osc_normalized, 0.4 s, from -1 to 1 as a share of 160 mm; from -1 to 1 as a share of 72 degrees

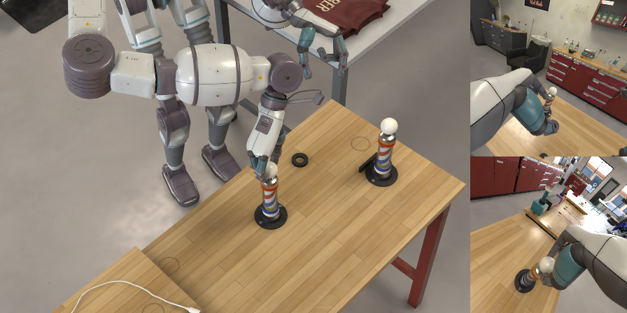R 739 -113 208, 0 2 -100, 43 -90 -1, 22, tips 19 27 153, 23 85 154, 9 55 79. L 620 136 313, 62 -35 -71, -50 -87 0, 39, tips 21 -17 153, 21 -99 155, 9 -54 92. Base. Camera 1676 -664 1565, -57 28 -77, 51 86 -6

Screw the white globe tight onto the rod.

[-0.002, 0.006, -0.001, -0.001, -0.001, -0.313, 0.88, 0.006, 0.003, 0.002, 0.000, 0.000, 0.000, 0.000, 0.006, 0.001, 0.000, 0.000, 0.000, 0.000, 0.000, 0.000, 0.34, 0.000, 0.000, 0.000, 0.000, 0.000, 0.000, 0.000, 0.000, 0.000, 0.000, 0.000, 0.000]
